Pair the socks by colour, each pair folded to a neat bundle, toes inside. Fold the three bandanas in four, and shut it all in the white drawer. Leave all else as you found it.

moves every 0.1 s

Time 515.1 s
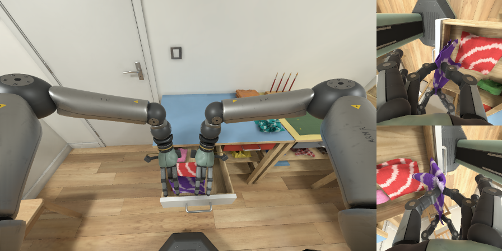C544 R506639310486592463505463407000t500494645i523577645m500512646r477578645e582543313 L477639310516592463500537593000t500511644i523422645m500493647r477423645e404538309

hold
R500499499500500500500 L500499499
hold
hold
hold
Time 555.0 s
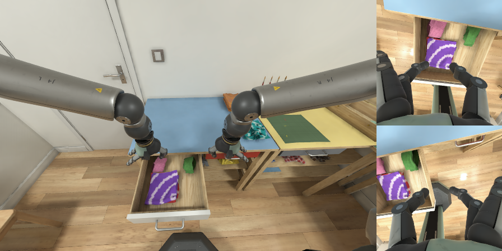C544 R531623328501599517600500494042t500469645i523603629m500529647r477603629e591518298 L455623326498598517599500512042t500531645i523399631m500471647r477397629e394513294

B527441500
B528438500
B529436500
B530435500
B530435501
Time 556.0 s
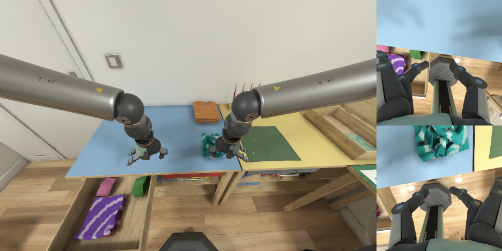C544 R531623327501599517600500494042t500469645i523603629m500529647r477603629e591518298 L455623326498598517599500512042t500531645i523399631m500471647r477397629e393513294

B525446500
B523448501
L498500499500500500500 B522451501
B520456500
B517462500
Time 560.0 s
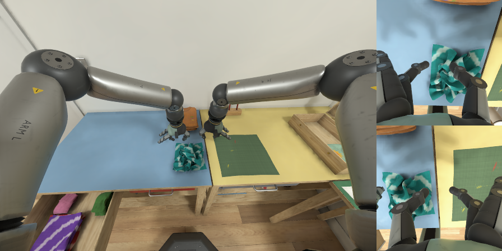C544 R524633364499598521600500506042t500469645i523603629m500529647r477603629e579527311 L479637365500598521600500502041t500530645i523400631m500472647r477397629e427527312

L504506505500504500500t500499500i500498498m500501500r500500501
L507511507500506500500i500496497
L508515508501507500500
L506518507501508500500i500498498
R499499499 L504517505500508500500r500499499e506518505
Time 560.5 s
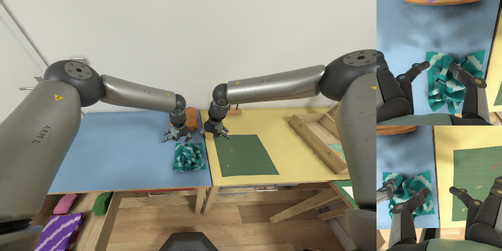C544 R524633364499598521600500506042t500469645i523603629m500529647r477603629e578527311 L483645369502598521599500489039t500529645i523397629m500473647r477399630e431533313

L502518502500505500500e501522505
L500518500e500520504
L499516499
L499510499
L500505499
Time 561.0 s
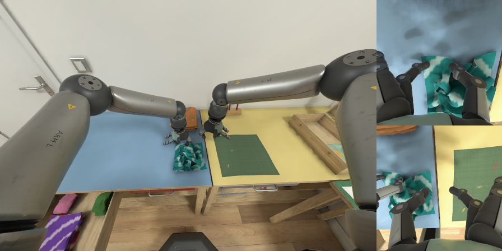C544 R524633364499598521600500506042t500469645i523603629m500529647r477603629e578527311 L483653369502598521599500487039t500529645i523397629m500473647r477399630e432541315

hold
hold
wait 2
L499501499
L499502499
L500503498
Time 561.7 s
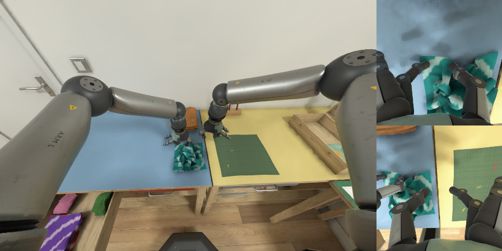C544 R524633364499598521600500506042t500469645i523603629m500529647r477603629e578527311 L483654370503598521599500487039t500529645i523397629m500473647r477399630e432541315

L500502499
L500502499
L499503499
hold
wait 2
Lt500497500m500504500
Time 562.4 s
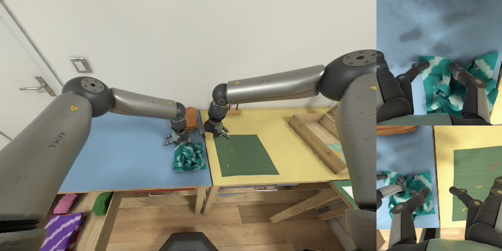C544 R524633365499598521600500506042t500469645i523603629m500529647r477603629e578527311 L483655370503598521599500487039t500529645i523397629m500473647r477399630e432542316

L499502499t500495500m500505500
hold
Lt500495500m500505500
L499502498t500496500m500505500
Lt500496500m500505500
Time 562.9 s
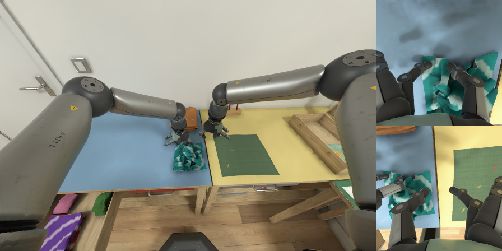C544 R524633365499598521600500506042t500469645i523603629m500529647r477603629e578527311 L483655370503598521599500487028t500524645i523397629m500478647r477399630e432542316

Lt500496500m500505500
Lt500496500m500505500
Lt500496500m500505500
Lt500496500m500505500
Lt500496500m500505500
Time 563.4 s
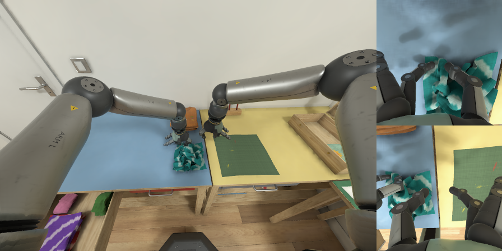C544 R524633365499598521600500506042t500469645i523603629m500529647r477603629e578527311 L483655370503598521599500487017t500520644i523397629m500485647r477399630e432542316

Lm500505500
L499503499t500496501m500505500
Lm500505500
L498502498t500496501m500505500
Lt500495500m500505500
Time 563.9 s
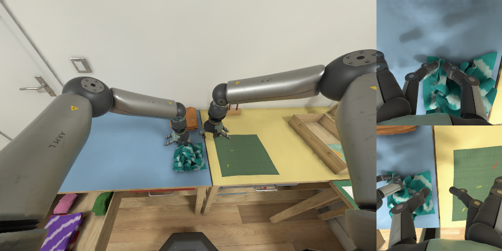C544 R524633365499598521600500506042t500469645i523603629m500529647r477603629e578527311 L484655370503598521599500487006t500515645i523397629m500491647r477399630e432542316

Lt500495500m500506500
Lt500495500m500506500
Lt500501500m500507499
Lt500492497i500501501m500512494r500499499
Lt500480490i500505504m500529482r500502501
Lt500469483i500506505m500541468r500505504
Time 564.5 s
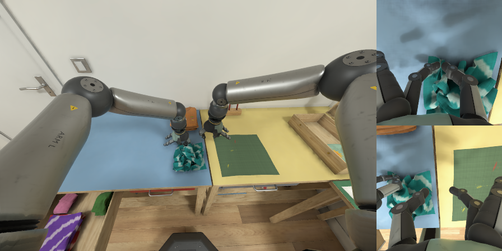C544 R524633365499598521600500506042t500469645i523603629m500529647r477603629e578527311 L483655370503598521599500487000t500513645i523399630m500495647r477400632e432542316

L499502498t500467480i500506505m500544463r500506505
Li500506505m500543464r500505504
Li500506505r500504503
Li500507505
Li500506504r500503502
